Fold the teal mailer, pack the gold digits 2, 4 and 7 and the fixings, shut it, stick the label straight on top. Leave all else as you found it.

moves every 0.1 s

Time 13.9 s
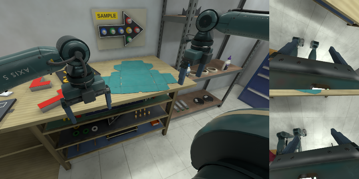C534 R559558357500600501585500553110e607510300 L463571321501600501585499553110e408527270 E468535

hold
R500498500 L500498500
R500492500e500492500 L500493500e500493500
R500485500e500484500 L500485500e500485500
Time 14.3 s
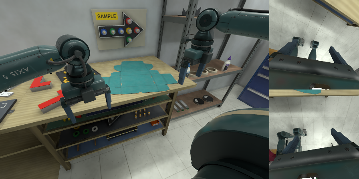C534 R559557357500600501585500553110e607511300 L463570321501600501585499553110e408528270 E468535

R500479500e500479500 L500479500e500479500
R500475500e499478500 L500475500e501476500
R500476500e499479500 L500476500e501478500
R500480500e500481500 L500479500e500481500
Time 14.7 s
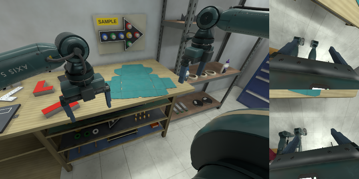C534 R559556357500600501585500553110e607510300 L463569321501600501585499553110e408527270 E468535

R500481500e500481500 L500481500e500481500
R500481500e500481500 L500481500e500480500
R500481500e500481500 L500481500e500481500
R500481500e500481500 L500481500e500481500
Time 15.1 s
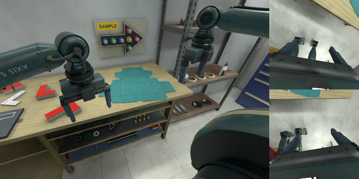C534 R559556357500600501585500553110e607510300 L463569321501600501585499553110e408527270 E468535

R500481500e500481500 L500481500e500481500
R500482500e500481500 L500482500e500482500
R500482500e500481500 L500482500e500482500
R500485500e501483500 L500485500e499483500
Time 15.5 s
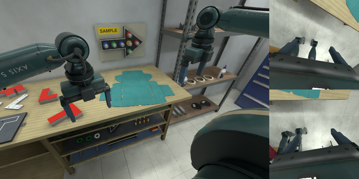C534 R559556357500600501585500553110e607510299 L463569321501600501585499553110e408528270 E468535

R500491500e501487501 L500491500e499487500
L500497500
hold
hold
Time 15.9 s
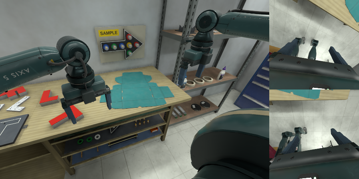C534 R558558357500600501585500553110e607510300 L463571321501600501585499553110e408528270 E468535

hold
R500499500
B502499498
B508496493
B518491484
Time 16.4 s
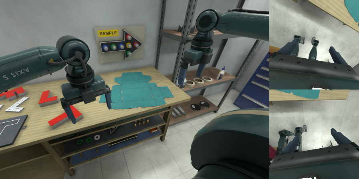C534 R559558357500600501585499553110e607510300 L463571321501600501585499553110e408527271 E468535

B529485475
B538479466
B545475460
B550472454
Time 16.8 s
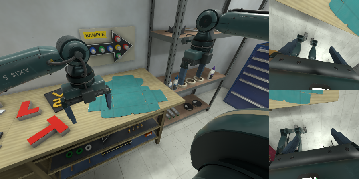C534 R559558357500600501585499553110e607510300 L463571321501600501585499553110e408527270 E468535

B554470451
B557468448
B557468448
B555468449
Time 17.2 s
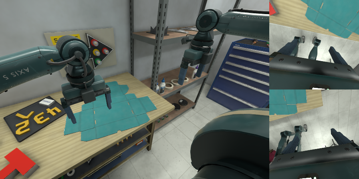C534 R559558357500600501585500553110e607510299 L464571321501600501585499553110e408527270 E468535

B552470452
B548473456
B542477462
B534482469
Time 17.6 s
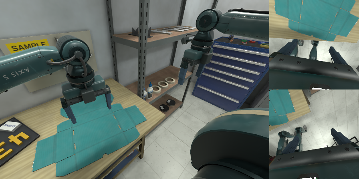C534 R559558357500600501585500553110e607510299 L464571320501600500585499553110e408527270 E468535

B525487478
B515492486
hold
hold
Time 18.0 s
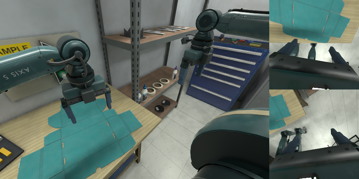C534 R558558357500600500585500553110e607510299 L463571320501600500585499553110e408527270 E468535

hold
hold
hold
hold
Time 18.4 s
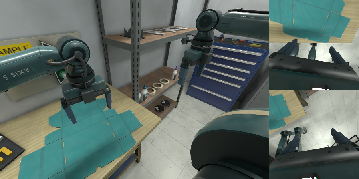C534 R558558357500600501585500553110e607510300 L463571321501600501585499553110e408527270 E468535

hold
E503501
E520505
E550511
E584519
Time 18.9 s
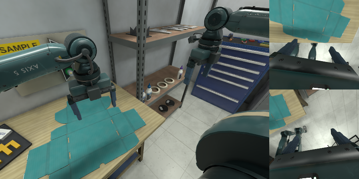C535 R568557352500600501588500547110e612509291 L470570323501600501589499546110e411527277 E472536

E612525
E626528
E624528
E605523
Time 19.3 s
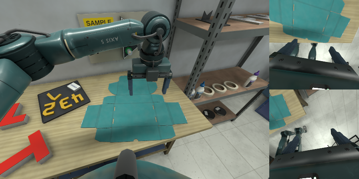C540 R613556313500600501600500505110e627507239 L512568328501600500600499505110e439525311 E497542

E572516
hold
hold
hold
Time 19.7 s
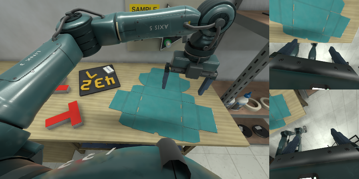C544 R632554275501600500597500474110e623506200 L541567320501600500597499474110e466524326 E515546

hold
hold
hold
R500504500500500500460 L498502502500500500460
R500522502500500500460 L488511514501500500460
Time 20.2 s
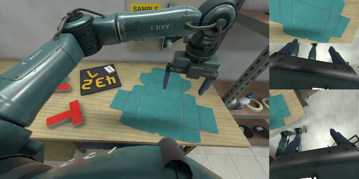C544 R632556274501600501596500474100e623506200 L540568320501600500596499473103e466524327 E515546

R501542504500500500460 L477521528501500500460
R501551505500500500460 L471526535501500500460
R500552505500500500460 L471526535501500500460
R499548508500500500460 L471525534501500500460
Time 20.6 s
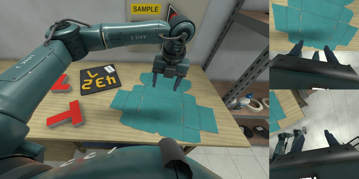C545 R633578276500600500596500474064e627514201 L529579335501600502596499473067e454530330 E515546

R497544512500500500460 L471525534502500500460
R494535515500500500460 L474523531502500500460
R493527516501500499460 L478520527501500500460
R491524519501500499460e502583518 L478519526501500500460
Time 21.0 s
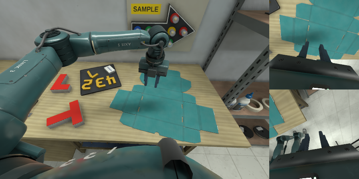C545 R630592283501600501596499473028e631534207 L518588348501600504596500473031e444535330 E515546

R486522527501500500467e495581530 L475522529501500499464
R481518537501500500500 L472524534
R477515542501500499500 L471526535502500500500
R475512545502500499500e490526546 L471526534
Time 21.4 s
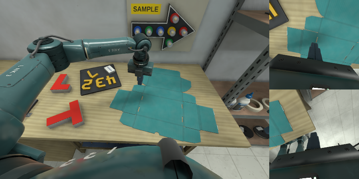C545 R623599296501600502596500473000e628562223 L507598361502600506596500473000e436540330 E515546

R474511545e490515544 L471525533
R475510545502500499500e489509543 L472525534502500499500
R475511545e486509543 L473529533
R475510545502500500500 L478532527
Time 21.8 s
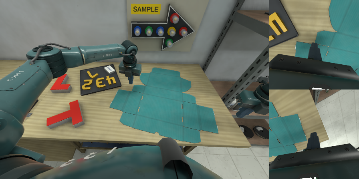C545 R611604319502600504596499473000e623568242 L494611378503600507596499473000e432545329 E515546

R475511545502500500500 L488535515501501500500
R476511545502500500500 L497533505
R476510544502500499500 L501526501
R475511544502500499500 L501517500
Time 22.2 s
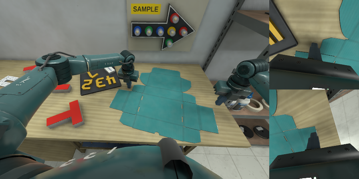C544 R600609339502600506596499473000e612571261 L492623380503600508596500472000e435551328 E515546

R476514543502500500500 L500509499
R480521537502500500500
R488530522
R495534509
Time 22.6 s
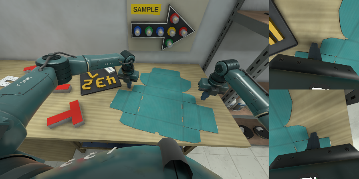C544 R593619351503600508596500473000e602572273 L492623381503600509596500472000e435551328 E515546

R499529503
R500519501
R500510501
hold
hold
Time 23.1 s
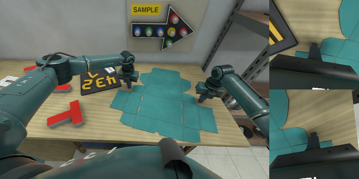C544 R593623352503600508596500473000e600574274 L492623381503600509596500472000e435552329 E515546

R499504501 L501504499
R497499501 L503499499
R494499502 L506499498
R492499502 L509499497
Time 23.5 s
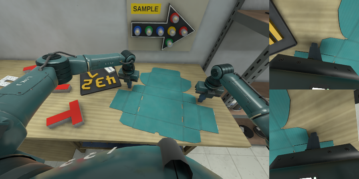C545 R592623352503600508596500473000e599574273 L493623380503600508596500472000e435551328 E515546

R492500502 L509499497
R493500502 L507500498
R496500501 L504500499
hold
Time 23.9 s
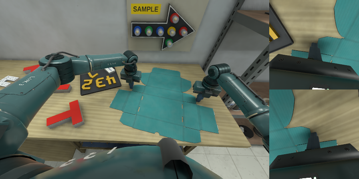C545 R589623352503600508596499473000e598574274 L496623379502600508596500473000e437551328 E515546

hold
R497496501 L503496499
R497491501 L503491499
R495484502 L506484498
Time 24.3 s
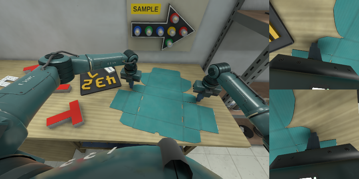C545 R589621352503600508596499473000e598574274 L496621379502600508596501473000e437550328 E515546

R492479502 L509480498500500499500
R488478503 L513478497
R487482504 L514481496
R496498501 L505497498
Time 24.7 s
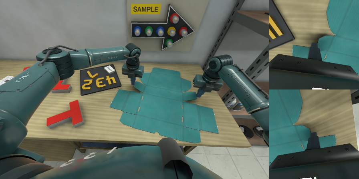C544 R586612353503600508596499473000e598571276 L499612378502600509596501473000e438547329 E515546

R507516498 L493516501
R511527497 L489527502
R507526498 L493526501
R504517498 L496516501
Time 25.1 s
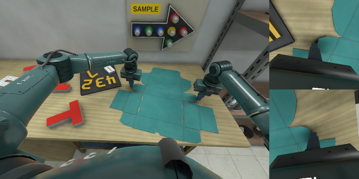C545 R589619353503600508596500473000e598574274 L496620379502600509596500473000e436550328 E515546

hold
hold
L500500500
R499498500 L501499500
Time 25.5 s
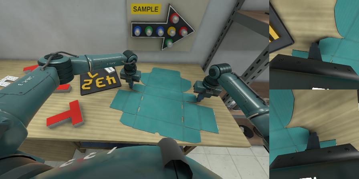C545 R590622352502600508596500473000e598574273 L495622379503600508596500473000e436551328 E515546

R494489502 L506490498
R488479504 L512479496
R482475506e496490510 L519474495500500500500
R476477507e494490511 L525476494500500499500
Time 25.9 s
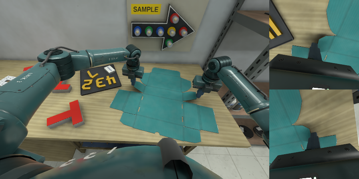C544 R586613354504600508596499472000e598572276 L500613378501600509596501473000e438548330 E515546

R470483508502499506500 L530482492498500494500
R467490509503500511500 L533490491497500489500
R470496509503500515500 L530498492496500486500
R472498508505500518500 L528499492495500483500
